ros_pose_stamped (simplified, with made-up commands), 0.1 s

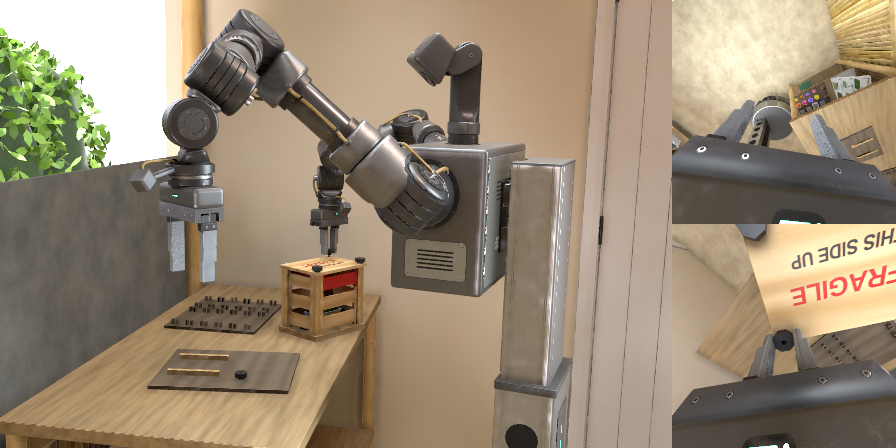R 558 -466 209, 0 0 -100, 33 94 0, 26. L 280 610 383, -1 0 -100, 89 -46 -1, 80. Base. Camera -362 1524 618, 41 -90 -15, -91 -41 2
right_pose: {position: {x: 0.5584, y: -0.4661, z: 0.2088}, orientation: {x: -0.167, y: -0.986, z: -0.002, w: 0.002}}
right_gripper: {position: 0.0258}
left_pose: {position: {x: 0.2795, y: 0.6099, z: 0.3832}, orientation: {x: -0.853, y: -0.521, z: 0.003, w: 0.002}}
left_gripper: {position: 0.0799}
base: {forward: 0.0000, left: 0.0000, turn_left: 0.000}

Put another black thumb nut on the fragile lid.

right_pose: {position: {x: 0.5581, y: -0.4660, z: 0.2060}, orientation: {x: -0.167, y: -0.986, z: -0.001, w: 0.002}}
right_gripper: {position: 0.0000}
left_pose: {position: {x: 0.2797, y: 0.6106, z: 0.3826}, orientation: {x: -0.853, y: -0.522, z: 0.003, w: 0.001}}
base: {forward: -0.0002, left: 0.0000, turn_left: 0.000}
